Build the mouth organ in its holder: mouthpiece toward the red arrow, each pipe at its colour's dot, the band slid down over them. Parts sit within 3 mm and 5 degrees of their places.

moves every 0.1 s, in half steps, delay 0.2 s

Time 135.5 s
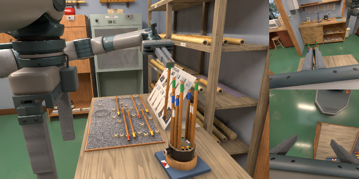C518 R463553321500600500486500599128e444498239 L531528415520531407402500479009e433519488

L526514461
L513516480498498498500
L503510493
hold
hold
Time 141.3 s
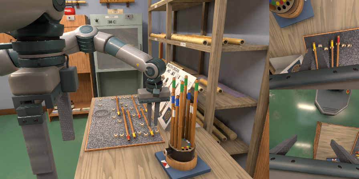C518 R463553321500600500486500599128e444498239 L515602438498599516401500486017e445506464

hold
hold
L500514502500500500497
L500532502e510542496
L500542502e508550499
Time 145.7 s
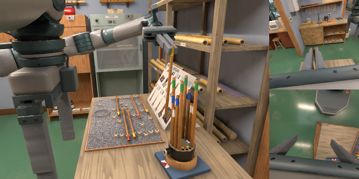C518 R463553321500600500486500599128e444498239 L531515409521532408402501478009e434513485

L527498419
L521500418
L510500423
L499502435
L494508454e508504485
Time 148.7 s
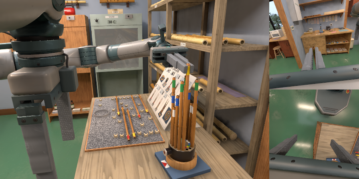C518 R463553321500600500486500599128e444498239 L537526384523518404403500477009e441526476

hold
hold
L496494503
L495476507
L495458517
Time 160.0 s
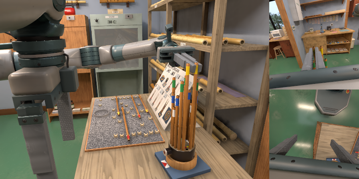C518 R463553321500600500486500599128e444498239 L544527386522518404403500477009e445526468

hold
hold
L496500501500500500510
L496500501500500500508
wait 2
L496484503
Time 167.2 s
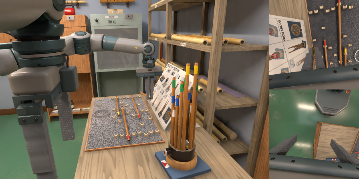C518 R463553321500600500486500599128e444498239 L516586484502600493401501485009e430511491

L512382415460500492500
L512382413460500492500
L514382413460498492500
L513382409458498493500
L515384406456498491500
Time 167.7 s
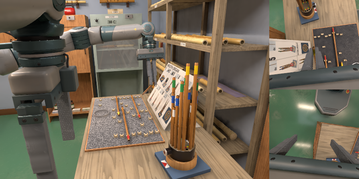C518 R463553321500600500486500599128e444498239 L519560466508593465401502484009e429505491

L515386404456498491500e513486480
L515390404456498491500
L514394402454498491500
L514404402454498489500
L517414404452498490500
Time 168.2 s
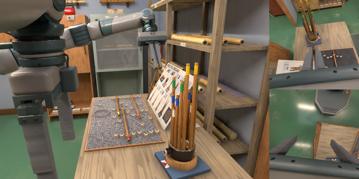C518 R463553321500600500486500599128e444498239 L523536446513577438402502481009e430501488

L517426404452498490500
L515436404452498492500
L515448404452498492500
L515458406452498490500
L515468408452498490500e514562498
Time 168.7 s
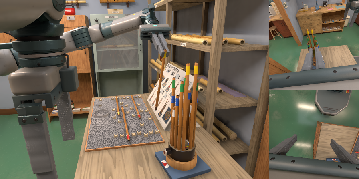C518 R463553321500600500486500599128e444498239 L527519425518550416402501479009e431505487

L514476413454498491500
L513486419465498494500
L510496427477498496500
L507508446487498496500
L504516463
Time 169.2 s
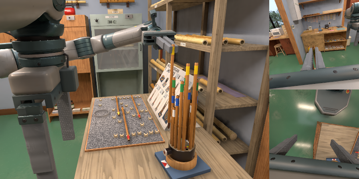C518 R463553321500600500486500599128e444498239 L531514406522521405403500478009e433517487

L499514484
L497508494
hold
hold
hold
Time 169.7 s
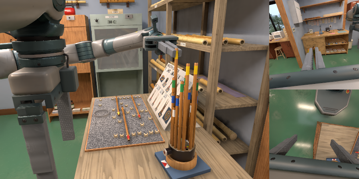C518 R463553321500600500486500599128e444498239 L531517400523517404403500477009e435522486

hold
L498504502
L496508503
L496512503
L496512503
L498512500
L498514500
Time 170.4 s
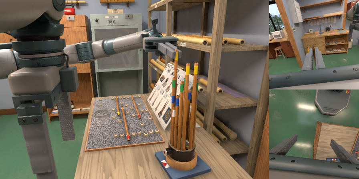C518 R463553321500600500486500599128e444498239 L531518400523517404403500477009e435522486

L498520498
L496526501
L496532501
L496530501
L496522499
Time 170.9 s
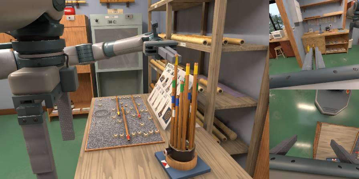C518 R463553321500600500486500599128e444498239 L532522400523517404403500477009e435525487

hold
hold
hold
hold
L498500500500500500510
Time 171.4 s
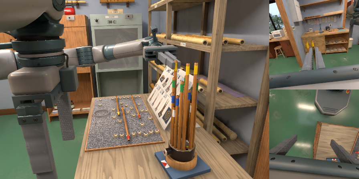C518 R463553321500600500486500599128e444498239 L531526401523517404403501477009e434528487

L498500500500500500508
hold
hold
L496492501
L495476505
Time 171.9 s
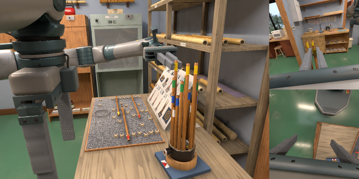C518 R463553321500600500486500599128e444498239 L532527401523517404403500477017e434528487

L492460513502500502500
L478462536512502502500
L461482559525502504500e474440529
L448510577535502506500
L439534587544502509500
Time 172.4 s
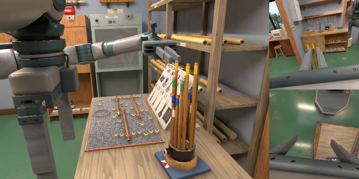C518 R463553321500600500486500599128e444498239 L530522404522520405403500478017e434524488

L436548590546502511500
L436554590546502511500
L436560590546502509500
L436564590548504508500
L436566592548504510500
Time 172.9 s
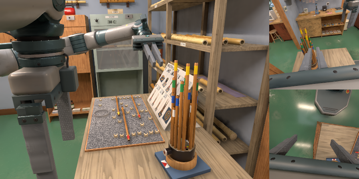C518 R463553321500600500486500599128e444498239 L517530423519550416402501479017e424512498

L436570594548502510500e461468525
L436574594546502511500e463470522
L434578594546502511500e463476522
L434582594546504511500
L434586594548504508500
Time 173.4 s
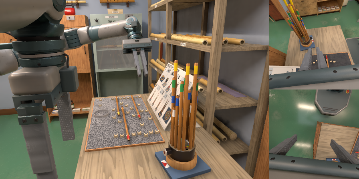C518 R463553321500600500486500599128e444498239 L504546443514577438402502481017e414506506

L437590596548502508500
L436592594546502509500
L438594593546502511500
L438594591544502511500
L440596589544502509500e482508513
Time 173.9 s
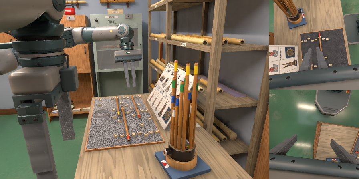C518 R463553321500600500486500599128e444498239 L491565464508594467401502483017e405504512

L441596587542502509500e482512513
L441596585542502507500e487514510
L443596584542502507500e489518510
L448598577538502508500
L454594568534502507500
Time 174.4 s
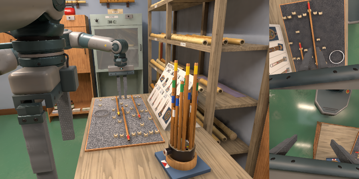C518 R463553321500600500486500599128e444498239 L479586483501600498401501485017e400507515

L469584546523502504500
L482568523
L491542508
hold
hold
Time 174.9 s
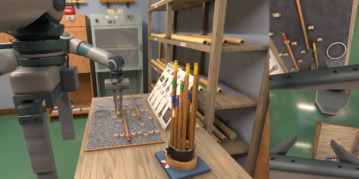C518 R463553321500600500486500599128e444498239 L472605494498599517401500487017e399512517

hold
hold
L500510498
L500520498
L499530496
L498530498
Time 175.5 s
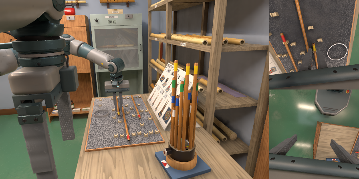C518 R463553321500600500486500599128e444498239 L472608494498599517401500487017e399514517

L497528496
L498524498
L498514498
hold
hold
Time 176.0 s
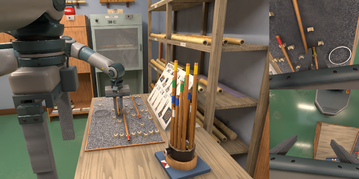C518 R463553321500600500486500599128e444498239 L472614494498599517401500487017e401517517

hold
L500498498500500500483
hold
hold
hold
L498494498e507490495
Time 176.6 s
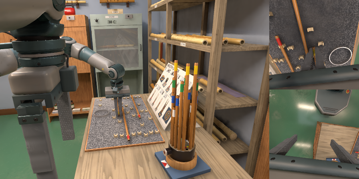C518 R463553321500600500486500599128e444498239 L472615494498599517401500487009e401517516

L499474496e505482495
L505448491496498499500
L518416473487498496500
L531398452479496493500
L540386437470496493500
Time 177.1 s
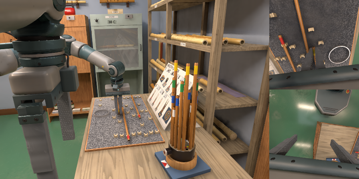C518 R463553321500600500486500599128e444498239 L472610493498599515401501486009e401515516

L547384429466496491500
L551382427464496490500
L551382427464496490500e516470485
L550382425464496490500
L550382425464494490500
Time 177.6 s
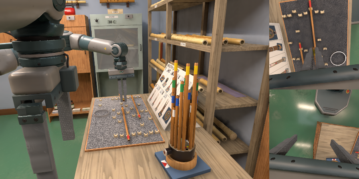C518 R463553321500600500486500599128e444498239 L482586480504600493402503483009e400509516

L552382423464494488500
L554384422462494488500
L554384420462496488500
L555386418460496488500e532482474
L557386416460494488500e534488474
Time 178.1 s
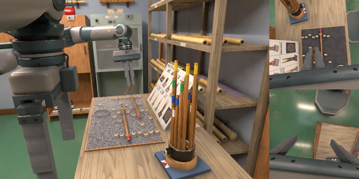C518 R463553321500600500486500599128e444498239 L493561463512593467403505478009e403503513

L559386415457494487500e534492474
L561390413457494487500
L563396413455494485500
L564404410455494485500
L566412410453492485500
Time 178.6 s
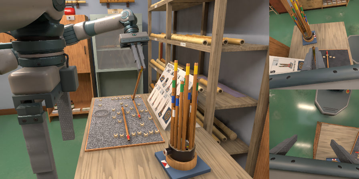C518 R463553321500600500486500599128e444498239 L506537445521578441404505472009e410501507

L564424410453492485500
L564434410453492485500
L565446412453494485500e544544470
L565456412453494485500e545552468
L565466414453492485500e543562469
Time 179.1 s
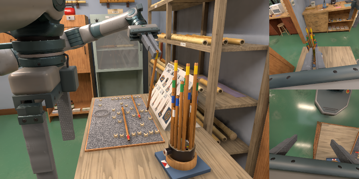C518 R463553321500600500486500599128e444498239 L520520426531551420406504466009e418505502

L561476417455492487500e547570464
L555486426464494490500e544562460
L548496435474496492500
L533508454
L519518470
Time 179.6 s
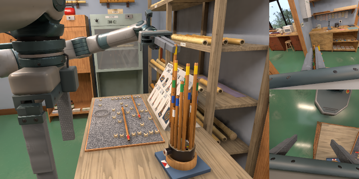C518 R463553321500600500486500599128e444498239 L534514408538521410408500462009e428517494

L508514487
hold
hold
hold
L498504498
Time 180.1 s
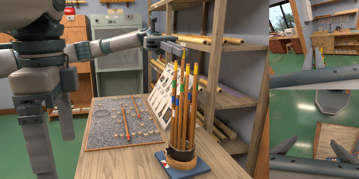C518 R463553321500600500486500599128e444498239 L538517403539517409408500461009e432521490

L498508500
L498512500
L496512501
L496512501
L496514501
L498520500
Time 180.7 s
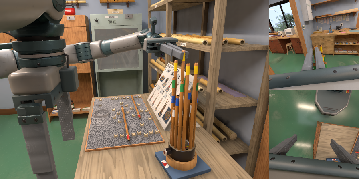C518 R463553321500600500486500599128e444498239 L538519403539517409408500461009e432523490

L498526500
L498530500
L498530500
L496522499
hold
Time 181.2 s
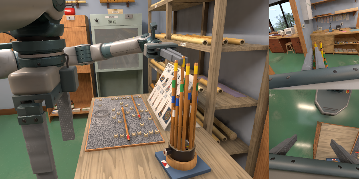C518 R463553321500600500486500599128e444498239 L538524403539517409408500461009e432526490

hold
hold
hold
L498500500500500500510
L498500500500500500508
L498494500
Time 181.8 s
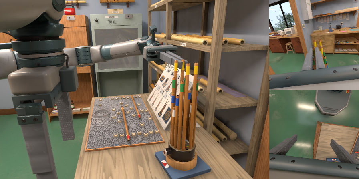C518 R463553321500600500486500599128e444498239 L538526403539517409408500461009e431527491

L495476505
L490460512502500500500
L479462518511502504500
L465480522523504506500
L457508521534504511500
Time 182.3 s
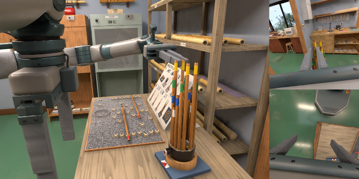C518 R463553321500600500486500599128e444498239 L538524404539517409408500461017e431526491

L451530520540506512500
L449546521543506513500e485436507
L449552523545506513500
L449556523545506513500
L447560523545506513500
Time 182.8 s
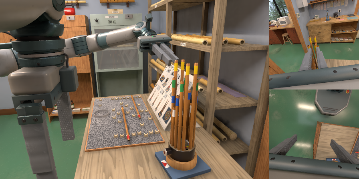C518 R463553321500600500486500599128e444498239 L529526408534540415407503464017e427513494

L447564525545506513500
L447566525545506513500
L447570525545506513500
L447574525545506513500
L448578527545506513500e505464481
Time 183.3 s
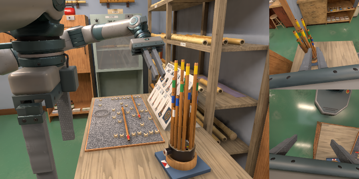C518 R463553321500600500486500599128e444498239 L519539413526568431405505469017e424503495

L448582527545506513500
L448586527545506513500
L448588527545506513500
L448592529545506513500
L448596529545506515500
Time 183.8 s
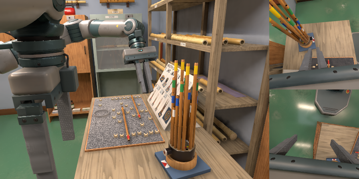C518 R463553321500600500486500599128e444498239 L508557419516589457403506475017e424495493

L448600529545506515500e530490459
L448604529545506513500e535494454
L448604529545506513500e538500449
L448606529545506513500e542510446
L452606528540506512500e545518444
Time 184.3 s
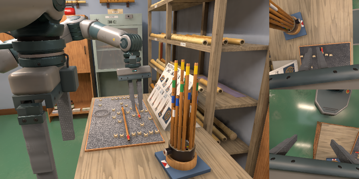C518 R463553321500600500486500599128e444498239 L497578425506599487402503481017e428493486

L457604523536506510500
L470590517523504506500
L483570509e525546482
L492542503504500501500e513538496
Le506526501
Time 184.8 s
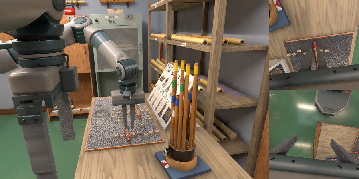C518 R463553321500600500486500599128e444498239 L488601430498599516401500486017e437496475

hold
hold
hold
hold
hold
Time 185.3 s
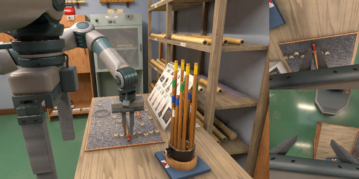C518 R463553321500600500486500599128e444498239 L488607431497598518401500486017e438501475

L498498502
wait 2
L498510502
L498522502
L496530503
L496532501
L498530500
L498524500
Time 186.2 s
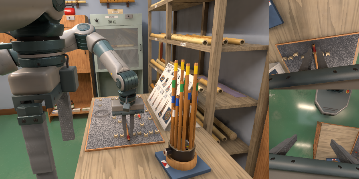C518 R463553321500600500486500599128e444498239 L488610431497598518401500486017e439503475

L498516500
hold
hold
hold
L498498500500500500483
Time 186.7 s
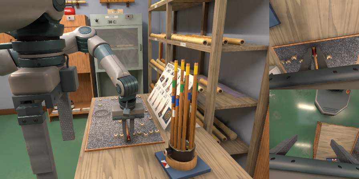C518 R463553321500600500486500599128e444498239 L487615431497598518401500486017e440506475

hold
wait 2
L498494500
L500474500498500498500
L501446496496500499500
L508412489487500496500e477456520
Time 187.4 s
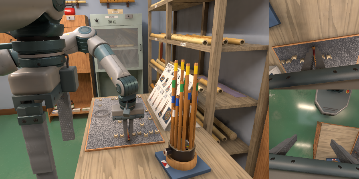C518 R463553321500600500486500599128e444498239 L487615431497598518401500486009e440506475

L515388477479500495500
L521372468471498495500
L525368466467498495500
L526366463465498494500
L526366463463498494500e467474532
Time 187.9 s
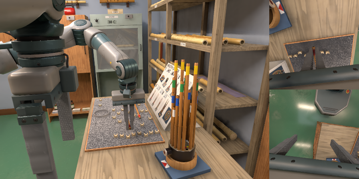C518 R463553321500600500486500599128e444498239 L490597428500600507401501486009e435497480

L526364461462498492500
L526362461462500492500
L528362461462500492500
L530362459460498492500
L530364459458498493500e489494508
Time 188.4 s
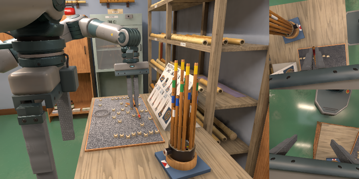C518 R463553321500600500486500599128e444498239 L496568420505598480401501484009e427491487

L529364457458498491500e494494503
L531362456456498491500e498498500
L533364454454498491500e504504497
L533370454452498492500
L535380454452498490500
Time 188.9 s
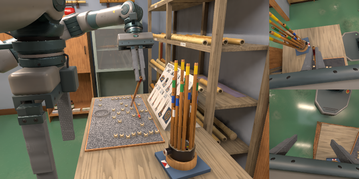C518 R463553321500600500486500599128e444498239 L503539410510587451402502482009e424489489

L535392454452498490500
L535402456452498490500
L533416456452498490500
L534430458452496490500
L534444458452496490500
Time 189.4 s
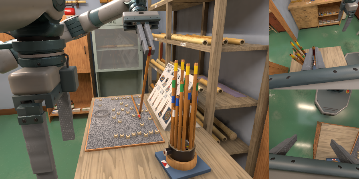C518 R463553321500600500486500599128e444498239 L511513400516564425402501481009e426493488

L534456458452496490500
L535466456454498491500
L537474453456498491500e533570480
L544482446466498493500e539552463
L549492439479498495500
